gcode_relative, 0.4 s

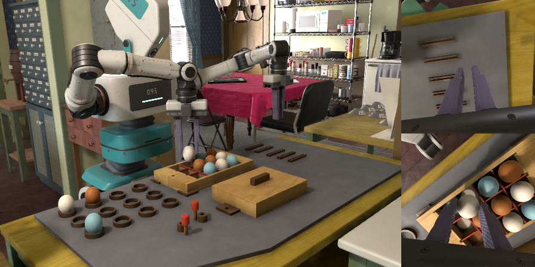R 402 -69 94, 0 0 -100, 76 64 0, 40. L 471 360 138, 0 0 -100, 9 100 0, 16. Base. Camera 1308 -964 494, -66 70 -26, 73 68 -3

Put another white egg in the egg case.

T1 G91 G1 X0.6 Y-0.1 Z-27.5 A0.0 B0.0 C0.0 S35.9
